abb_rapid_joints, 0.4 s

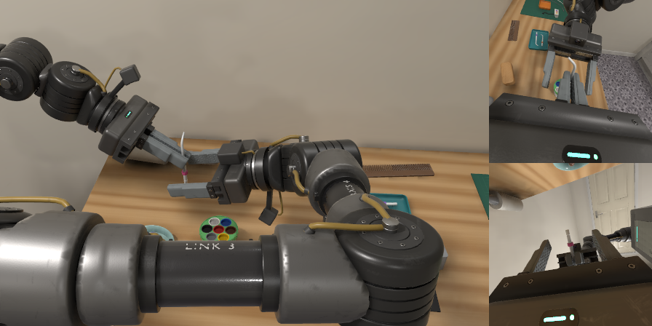R joints 48 89 -62 108 -24 56 55, 419 -377 168, 17 95 -27, -98 17 0, 76. L joints 88 -19 -87 70 -31 8 -98, 420 -372 200, -15 -87 -47, -98 18 0, 4. Torso joints 714. Camera -222 -537 719, 77 7 -63, 9 -100 0
T_ROB_R: MoveAbsJ [48.1,89.3,-62.2,107.5,-24.2,55.9,55.2], vmax, fine, tool0;
T_ROB_R: g_MoveTo 75.6;
T_ROB_L: MoveAbsJ [87.9,-18.9,-87.5,70.2,-31.2,8.3,-98.0], vmax, fine, tool0;
T_ROB_L: g_MoveTo 3.9;
Set_torso [713.7];

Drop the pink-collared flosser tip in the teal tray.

T_ROB_R: g_MoveTo 16.0;
T_ROB_L: g_MoveTo 0.0;
